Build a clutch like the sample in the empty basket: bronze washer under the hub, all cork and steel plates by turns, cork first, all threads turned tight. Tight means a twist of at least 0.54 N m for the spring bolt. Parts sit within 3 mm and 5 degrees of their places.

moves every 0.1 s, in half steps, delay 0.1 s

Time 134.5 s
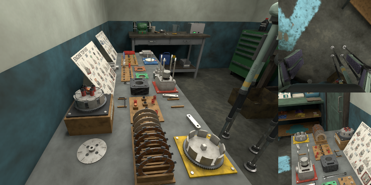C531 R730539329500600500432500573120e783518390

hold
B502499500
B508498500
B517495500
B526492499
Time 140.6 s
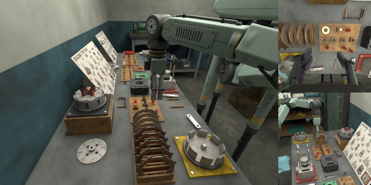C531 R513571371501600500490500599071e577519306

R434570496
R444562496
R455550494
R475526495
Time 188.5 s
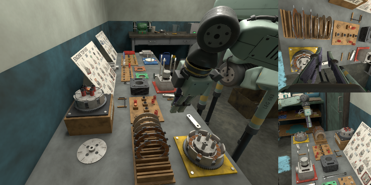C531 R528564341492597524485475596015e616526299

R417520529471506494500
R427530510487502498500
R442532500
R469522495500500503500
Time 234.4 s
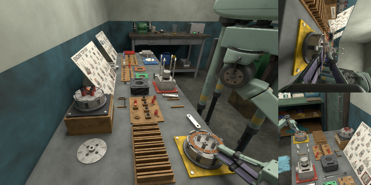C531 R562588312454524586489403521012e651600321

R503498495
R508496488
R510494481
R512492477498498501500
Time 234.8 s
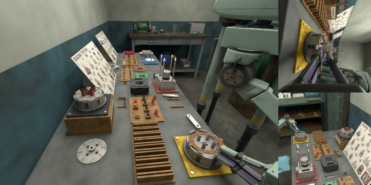C531 R563587310454524586489403521012e651599321

R511488480
R508482488500500500500
R503482495
hold
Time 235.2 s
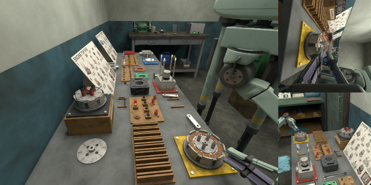C531 R565584307454524585489403522012e651597319

hold
hold
hold
R486472502492502497524e497468479
R467448507479506491500e489440459
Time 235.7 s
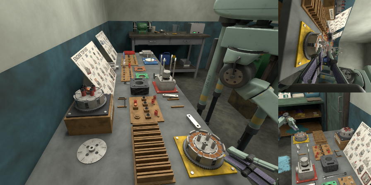C531 R565583307454525585489403522012e651596319

R439462521461512489500e470426447
R411488532447514485500
R401502535440516483500
R401502535438514483500
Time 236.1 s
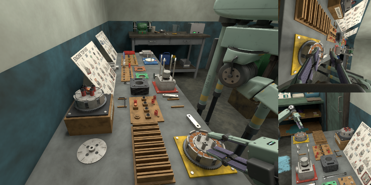C531 R550577311466555576482417552036e645581308

R397500536438514483500e412392449
R395500535438516483500e395386458
R397502533438516483500e383386471
R397502533438514483500
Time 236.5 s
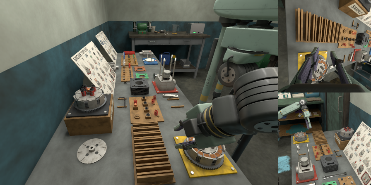C531 R528577319484588545482452586036e625559296

R395502532439514484500
R390502529446514486500
R384506521461508491500e357440533
R380512514478504495500e375468539
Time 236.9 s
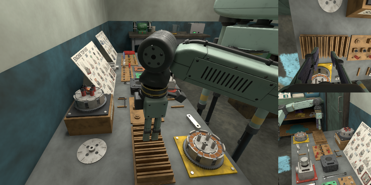C531 R504577325499600507489493599036e594537297

R376516506e385492541
R374518503e389504545
R378522502e395512550
R386520503e405514555
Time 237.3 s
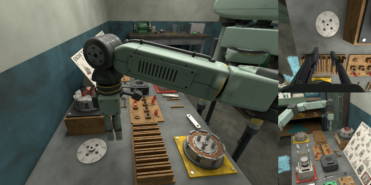C531 R478580327502600501490500600036e566534306

R399518502e415512557
R422514501
R456510498
hold
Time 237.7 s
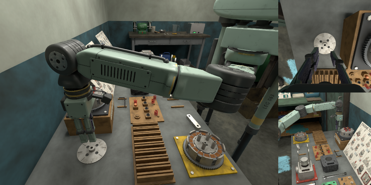C531 R458583327502600501490499600036e547536318

hold
hold
R500500500498500501500
hold
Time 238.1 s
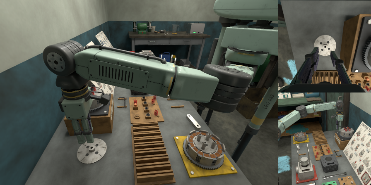C531 R457584327501600500490500600036e546536319

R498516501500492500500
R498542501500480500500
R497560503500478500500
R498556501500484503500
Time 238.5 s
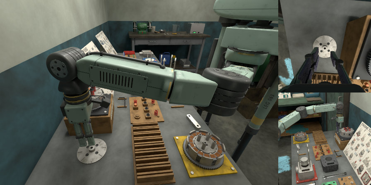C531 R457589327500600500481500598036e546538318

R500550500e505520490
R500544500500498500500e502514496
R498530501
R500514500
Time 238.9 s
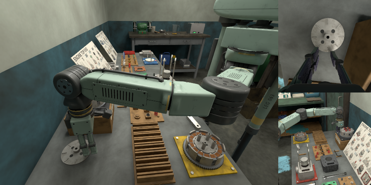C531 R457600327500600499476501597036e547543317

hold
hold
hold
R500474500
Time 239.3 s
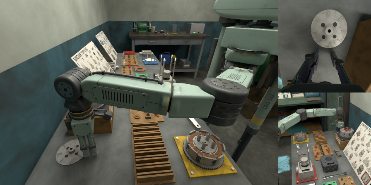C531 R457601327500600499476500597036e547544317

R501448502
R501438502
R501442502
R500450500
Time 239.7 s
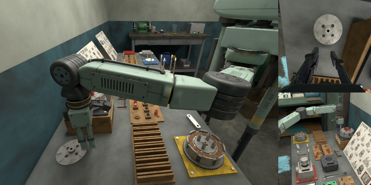C531 R457590328500600499476500597036e547541317

R500464500e501476507
R500478500
hold
hold
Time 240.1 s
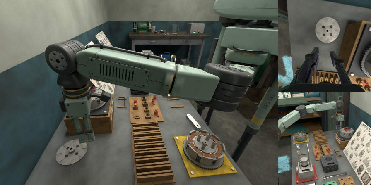C531 R457583328500600499476500597036e546536319

hold
R466514497501496502500
R434526496501494502500
R425536499502494499500
R431538496499494498500
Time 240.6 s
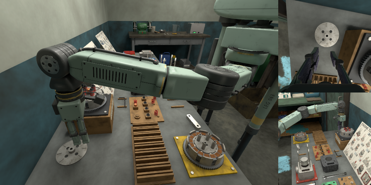C531 R450586327499600501474499597036e540538324

R453542498
R476546500498498501500
R490546498
R496542498
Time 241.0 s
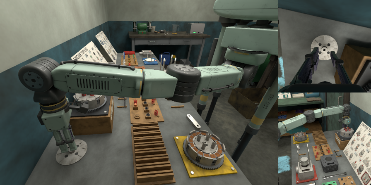C531 R440595327501600501471499596036e529543338

R497522500
R500508500
hold
hold
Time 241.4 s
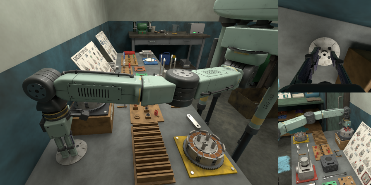C531 R440601326500600500471500596036e529546337

R500500500500500500476
hold
hold
hold
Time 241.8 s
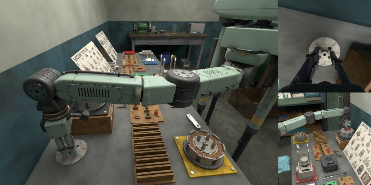C531 R440601326500600500471500596030e529546337

hold
hold
R500494500
R506462500
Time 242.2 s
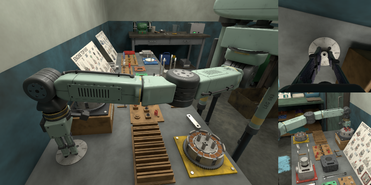C531 R440601326500600500471500596020e529546337

R515428503e517460486
R544414502e544448449
R575426501500502500500e573454416
R602450499e594468401
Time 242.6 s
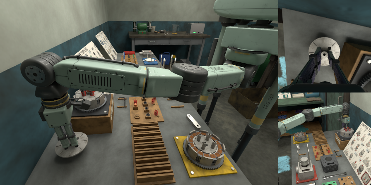C531 R444588327500600500471500596020e534539332

R615470499502504499500e602482407
R622482498503506497500e606488417
R621486496503506497500e604492431
R619488498503506497500e602494444
